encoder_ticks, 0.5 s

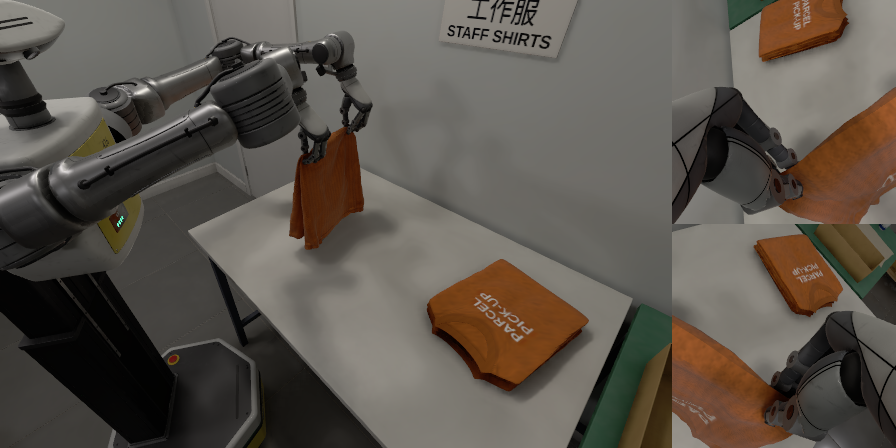R joints 109 21 -81 96 94 -96 140, 573 132 375, -18 20 -96, 70 -66 -27, 3, tips 16 35 135, 25 54 136, 9 55 136, -11 52 132. L joints 84 61 -67 84 98 -76 -3, 725 289 373, -20 19 -96, -69 67 27, 0, tips 16 -38 135, 26 -54 136, 2 -54 135, -11 -50 131. Torso joints 795. Base. Camera 467 -679 792, 16 76 -63, 97 -22 -2
3287,2290,1123,3143,3113,959,3637,3,16,35,135,25,54,136,9,55,136,-11,52,132,3005,2747,1288,3008,3162,1180,2017,0,16,-38,135,26,-54,136,2,-54,135,-11,-50,131,795,0,0,2048

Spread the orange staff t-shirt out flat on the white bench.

3253,2411,1129,3280,3080,985,3541,0,22,81,113,18,30,123,5,42,128,-11,46,129,3021,2775,1256,3152,3116,1203,2254,0,22,-81,113,18,-30,124,6,-42,129,-11,-52,132,795,0,0,2048
